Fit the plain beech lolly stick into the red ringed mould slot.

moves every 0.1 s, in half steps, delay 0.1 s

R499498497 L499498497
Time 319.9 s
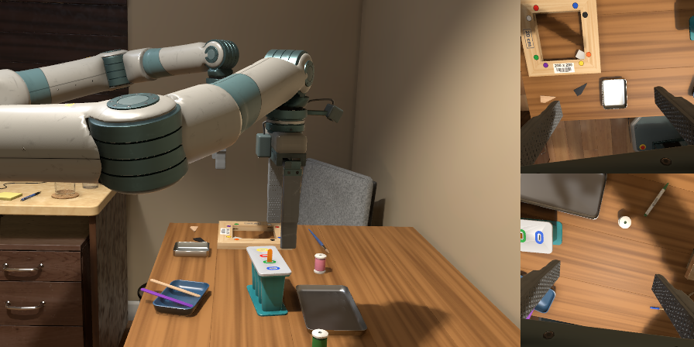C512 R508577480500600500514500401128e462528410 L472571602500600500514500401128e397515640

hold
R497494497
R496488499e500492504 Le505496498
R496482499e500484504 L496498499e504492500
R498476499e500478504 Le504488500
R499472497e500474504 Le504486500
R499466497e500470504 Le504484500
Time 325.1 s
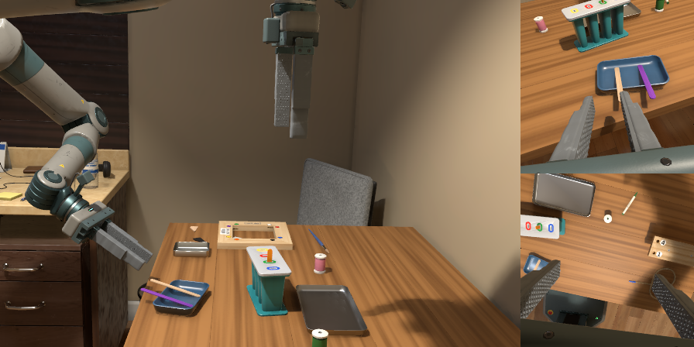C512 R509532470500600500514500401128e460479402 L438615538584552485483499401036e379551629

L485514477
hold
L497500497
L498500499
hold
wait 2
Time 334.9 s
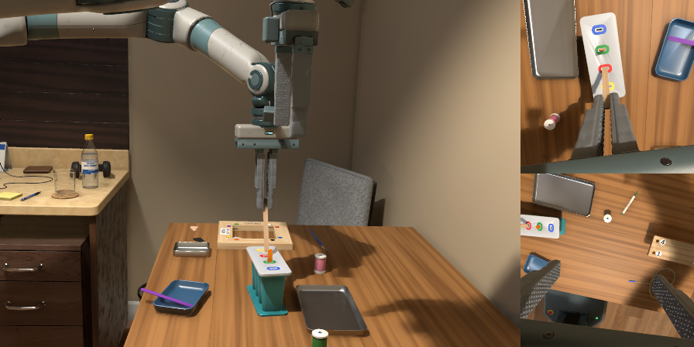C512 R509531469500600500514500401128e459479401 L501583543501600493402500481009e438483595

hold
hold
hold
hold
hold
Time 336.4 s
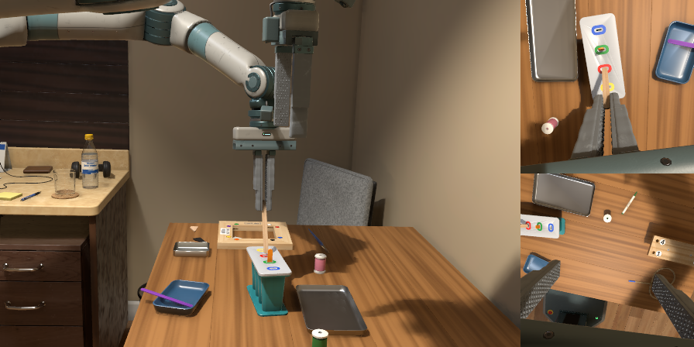C512 R509531469500600500514500401128e459479401 L501584544502599488402500481009e436484599

L497504503
L497504503
hold
L498500499506500500500
L499496491518500503500
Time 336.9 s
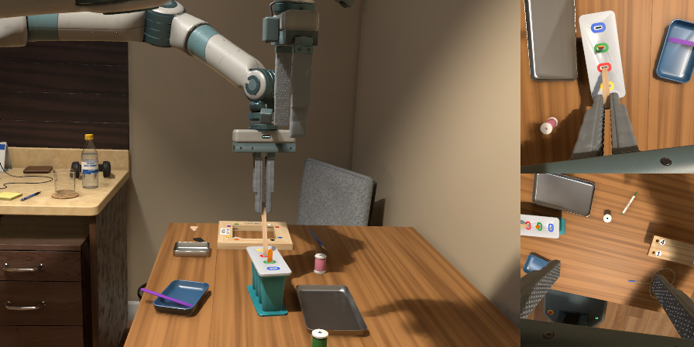C512 R509531469500600500514500401128e459479401 L501586544502599488402500481009e436485600

L501494481530500505500
L502492473538500508500
L503492469540500507500
L504496467540500507500
L503500469538500506500e533508375
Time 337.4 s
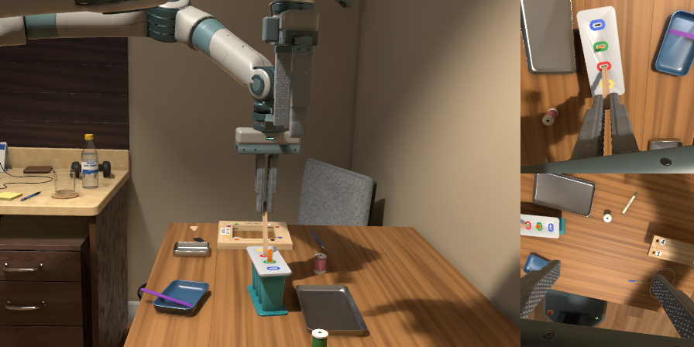C512 R509531469500600500514500401128e459479401 L501584541498600507402500481009e442482585

L503504471532500506500e524514387
L502508477525500503500
L499510485515500501500
R499498504
hold
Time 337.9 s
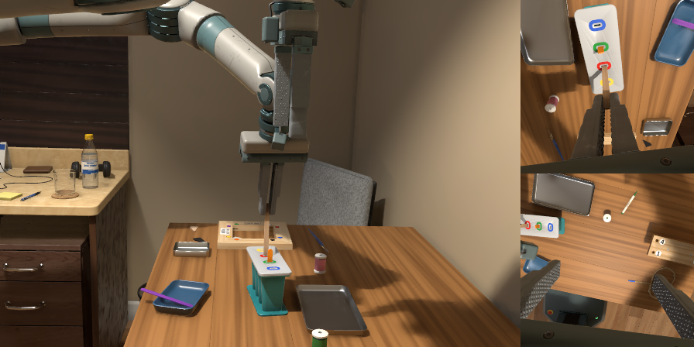C512 R509531469500600500514500401128e459479401 L503583536494595531402500481009e447482564

hold
hold
hold
L496496500498500499500
L495484502
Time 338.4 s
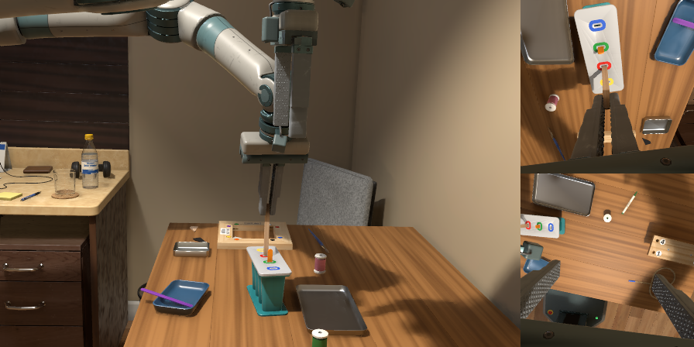C512 R509531469500600500514500401128e459479401 L503583535494595532402500481009e447482563

L495480507490500498500
L496480511480500497500
L494490521470500495500
L492500527464500493500e476500602
L492506531460500491500e471508611
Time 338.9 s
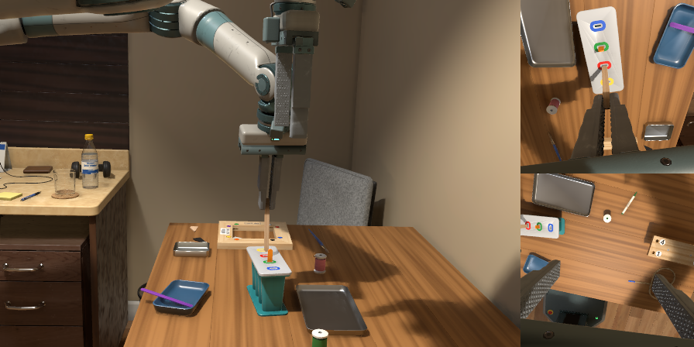C512 R509531469500600500514500401128e459479401 L502580537496598520402500481009e445479572

L492508531460500493500e465514609
L492510527462500492500
L493510525468500494500
L494508515478500496500
hold
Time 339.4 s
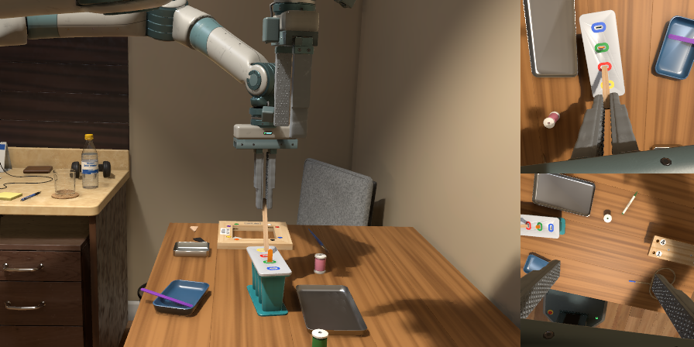C512 R509531469500600500514500401128e459479401 L501583543502600494402500481009e438481594

L496502500
hold
hold
hold
hold
L497506501
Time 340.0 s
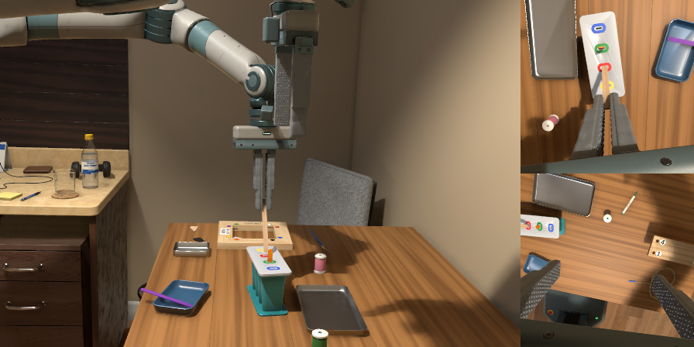C512 R509531469500600500514500401128e459479401 L501583544502600491402500481009e437483598

L499512502
L499514502
L499508502
L497504501
L497504503
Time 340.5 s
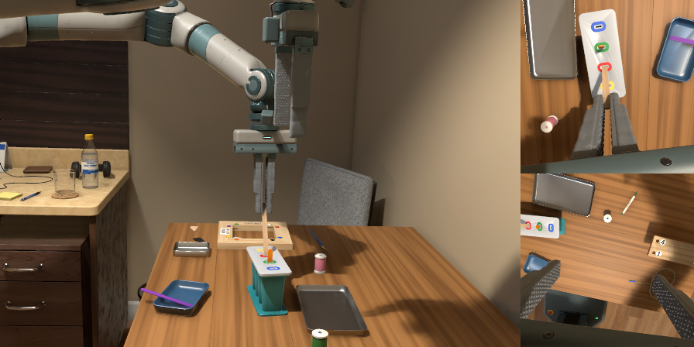C512 R509531469500600500514500401128e459479401 L501586544502600491402500481009e437484598

L497504503503500499500
L497502501506500500500
L498500493518500503500
L500496483529500507500
L503494475540500509500
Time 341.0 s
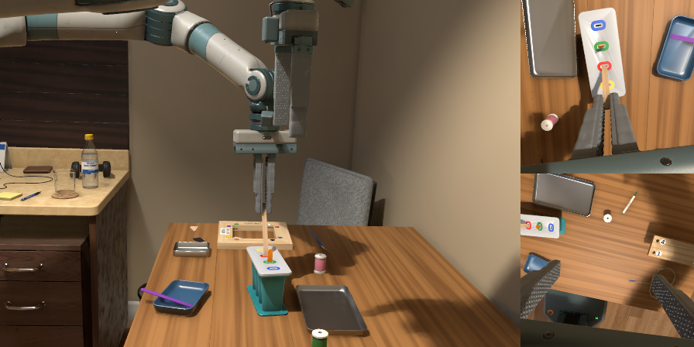C512 R509531469500600500514500401128e459479401 L501586544501600495402500481009e437484596

L503492469542500508500e542488373
L504496467540500507500
L503498469538500506500
L502502473532500506500
L502504479526500504500
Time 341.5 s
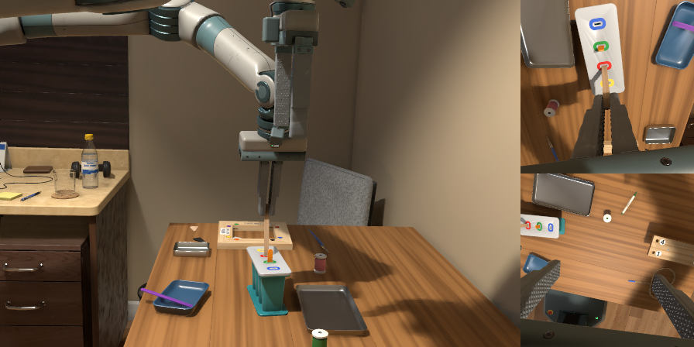C512 R509531469500600500514500401128e460479401 L502584537495597525402500481009e445481572

L499504487516502502500e509528443
L498500495e503522475
hold
hold
hold
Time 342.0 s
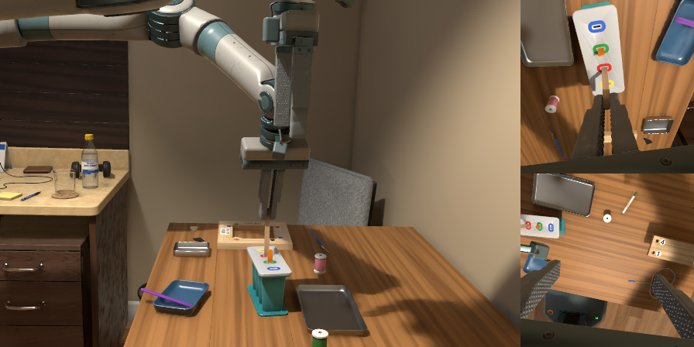C512 R509531469500600500514500401128e459480401 L503585535494594534402500482009e447485561

hold
L498508499502498501500
L498518499
L497534501
L497544501
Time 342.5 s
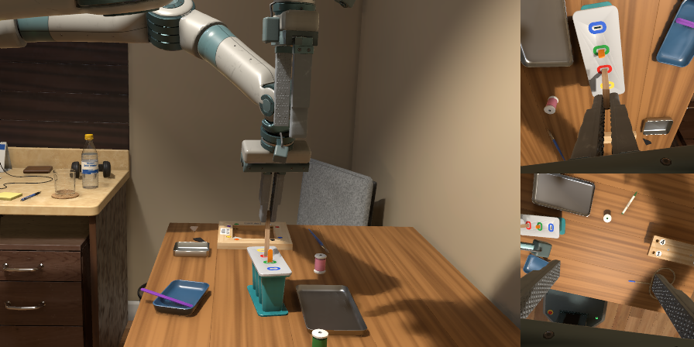C512 R509531469500600500514500401128e459480401 L503587535493594535402500481009e447486560

L497552501
L497552501
L497550501e497558490
L497544501
L497538503
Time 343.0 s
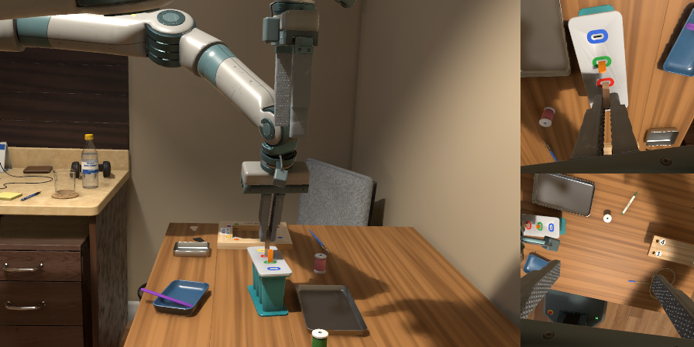C512 R509531469500600500514500401128e459479401 L503598535493594535402500481009e447495558

L497530503
L497520501
L496516500
L496510500
L497508503
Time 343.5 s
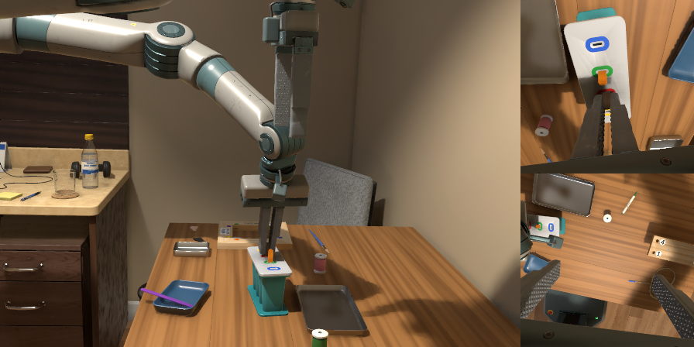C512 R509531469500600500514500401128e459479401 L503604535493594535402500481009e447501558

hold
hold
L497502503500500500500
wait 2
L497502501500500500531
L497500503
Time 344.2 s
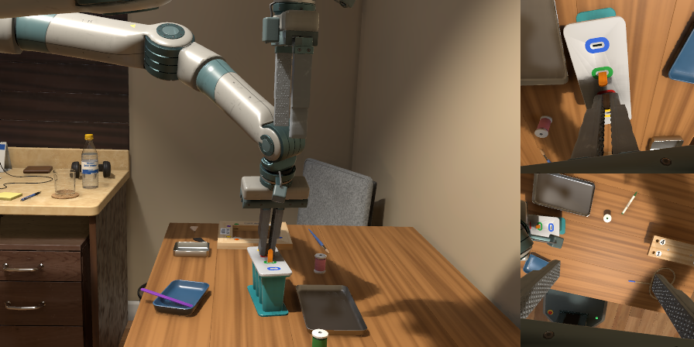C512 R509531469500600500514500401128e459479401 L503604535493594535402500481009e447502557

L497498503
L497492501
L498478495
L498458489
L500432483
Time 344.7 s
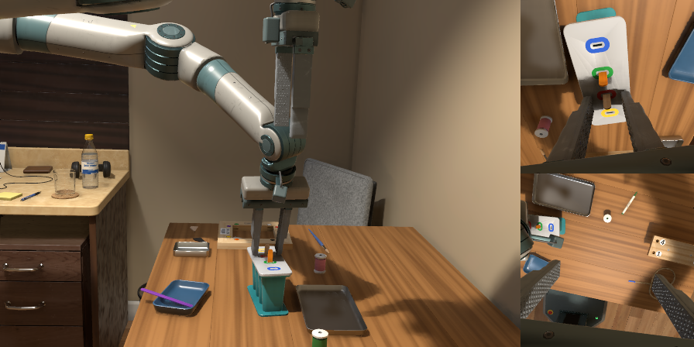C512 R509531469500600500514500401128e459479401 L503604535493594535402500481040e447501557

L502412479
L502398479e504440489
L501394481
L499404487
L497422490
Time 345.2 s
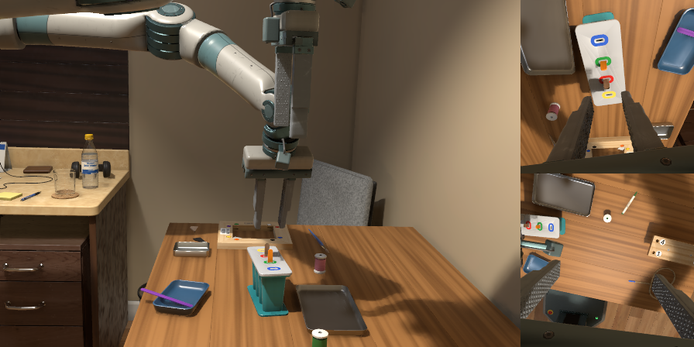C512 R509531469500600500514500401128e459479401 L504586530493594535402500481040e447489557

L497450497
L498476499
hold
hold
hold
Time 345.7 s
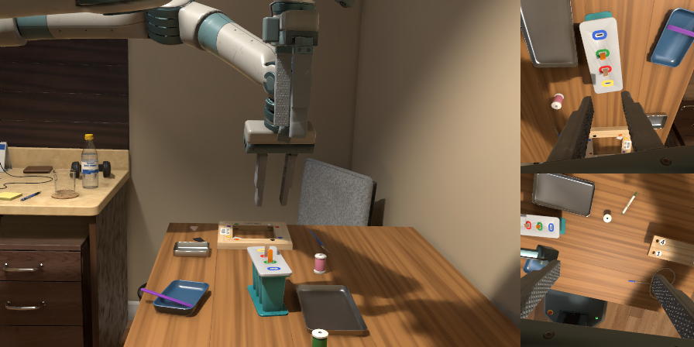C512 R509531469500600500514500401128e459479401 L504576529493594535402500481040e447483558

hold
hold
hold
hold
hold
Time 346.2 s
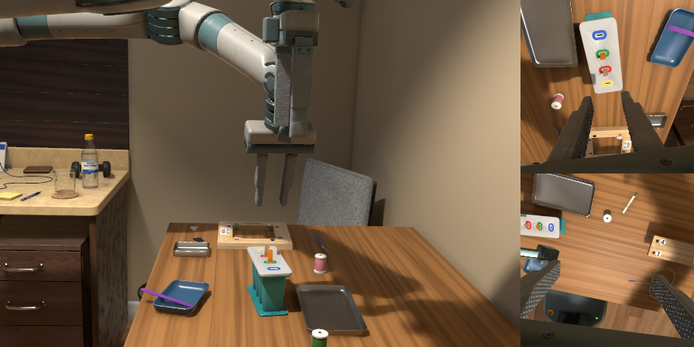C512 R509531469500600500514500401128e459479401 L504576529493594535402500481040e447484558

hold
hold
hold
hold
hold
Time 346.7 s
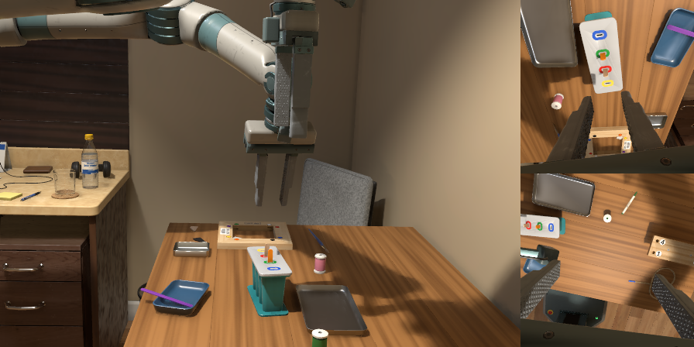C512 R509531469500600500514500401128e459479401 L504576529493594535402500481040e447484558

done
